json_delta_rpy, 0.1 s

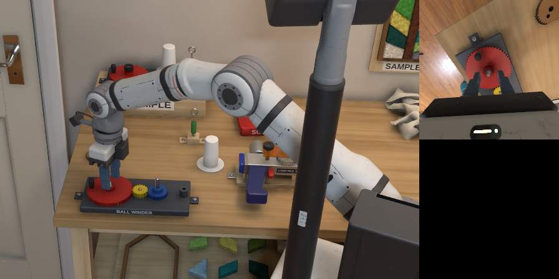R 165 679 60, 0 -1 -100, 100 4 0, 38. Camera -975 -23 1111, 76 30 -57, 39 -92 4

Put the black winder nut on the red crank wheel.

{"arm": {"position": {"x": 5.5, "y": -15.3, "z": 10.3}, "rotation": {"roll": 0.0, "pitch": 0.0, "yaw": 0.5}, "grip": 0.45}}
